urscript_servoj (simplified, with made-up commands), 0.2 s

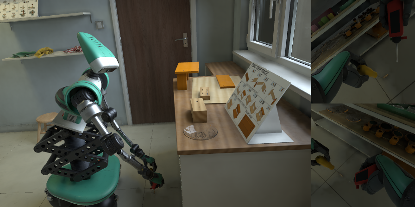R joints 60 29 -96 53 49 2 54, 485 -123 204, -20 42 -89, 98 15 -15, 32, tips -3 21 122, 23 65 124, 7 71 125, -12 76 122, -27 68 109. L joints 34 2 -33 35 0 9 18, 468 55 159, 10 -19 -98, -93 33 -16, 16, tips 15 -30 124, 24 -64 126, 5 -58 124, -10 -43 56, -22 -42 50. Torso joints 24. Base. Camera 477 -1435 1291, 5 93 -36, 99 -8 -9
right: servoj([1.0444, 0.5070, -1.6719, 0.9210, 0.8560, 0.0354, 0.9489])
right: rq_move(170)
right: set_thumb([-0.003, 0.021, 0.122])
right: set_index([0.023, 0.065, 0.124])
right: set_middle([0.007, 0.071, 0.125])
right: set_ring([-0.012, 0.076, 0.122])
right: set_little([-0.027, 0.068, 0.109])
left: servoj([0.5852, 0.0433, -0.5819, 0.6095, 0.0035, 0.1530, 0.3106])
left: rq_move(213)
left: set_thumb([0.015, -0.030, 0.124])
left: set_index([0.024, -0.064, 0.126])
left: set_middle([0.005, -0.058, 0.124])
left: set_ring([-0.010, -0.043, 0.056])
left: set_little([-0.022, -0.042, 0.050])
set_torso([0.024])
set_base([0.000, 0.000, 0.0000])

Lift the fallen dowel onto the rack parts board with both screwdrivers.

right: servoj([0.7938, 0.5251, -1.2277, 1.0166, 0.7753, -0.0742, 0.6734])
right: rq_move(209)
right: set_thumb([0.017, 0.070, 0.102])
right: set_index([0.020, 0.041, 0.113])
right: set_middle([0.005, 0.055, 0.119])
right: set_ring([-0.011, 0.069, 0.121])
right: set_little([-0.027, 0.069, 0.109])
left: servoj([0.5843, 0.0437, -0.5813, 0.6101, 0.0034, 0.1531, 0.3101])
left: rq_move(252)
left: set_thumb([0.022, -0.073, 0.101])
left: set_index([0.019, -0.030, 0.107])
left: set_middle([0.005, -0.044, 0.117])
left: set_ring([-0.011, -0.043, 0.056])
left: set_little([-0.022, -0.041, 0.051])
set_base([0.000, 0.000, 0.0001])
